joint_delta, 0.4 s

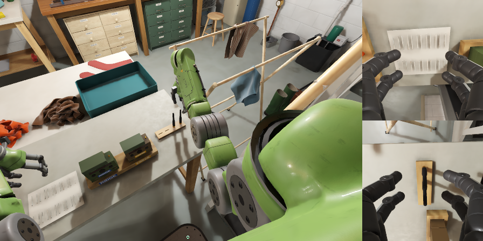R joints 18 19 57 30 130 135 -69, 588 -363 1003, 0 0 -100, -100 0 0, 61, tips 19 -38 147, 18 39 147, -18 39 146, -18 -38 147. L joints 11 11 75 20 49 -133 123, 582 294 1018, 0 0 -100, -9 -100 0, 66, tips 18 41 147, 18 -41 147, -18 -41 146, -18 41 146. Torso joints 780. Base. Camera 101 -39 1620, 52 -34 -79, -54 -84 0

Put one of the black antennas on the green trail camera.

R498505397537566398568471t500514500i500487500m500486500r500513500 L500502497499499501499501i500499500m500499500r500501500 B500500500
